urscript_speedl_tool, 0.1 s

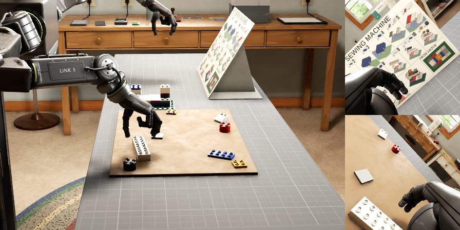R -82 502 1325, 0 100 0, 98 0 20, 54, tips 13 6 104, 20 72 105, 5 73 105, -8 34 55, -18 33 50. L -33 362 2009, 0 100 0, -100 0 -6, 44, tips 13 -11 104, 20 -67 105, 5 -67 105, -9 -34 55, -18 -32 50. Base. Camera 565, 0 32 95, 100 0 0

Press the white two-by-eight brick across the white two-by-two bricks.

speedl(in_tool([0.000, 0.000, 0.000, 0.00, 0.00, 0.00]), a=5) # right
rq_move(84) # right
set_thumb([0.000, 0.000, 0.000]) # right
set_index([0.000, 0.000, 0.000]) # right
set_middle([0.000, 0.000, 0.000]) # right
set_ring([0.000, 0.000, 0.000]) # right
set_little([0.000, 0.000, 0.000]) # right
speedl(in_tool([0.000, 0.000, 0.000, 0.00, 0.00, 0.00]), a=5) # left
rq_move(116) # left
set_thumb([0.000, 0.000, 0.000]) # left
set_index([0.000, 0.000, 0.000]) # left
set_middle([0.000, 0.000, 0.000]) # left
set_ring([0.000, 0.000, 0.000]) # left
set_little([0.000, 0.000, 0.000]) # left
set_base([0.000, 0.000, 0.00])
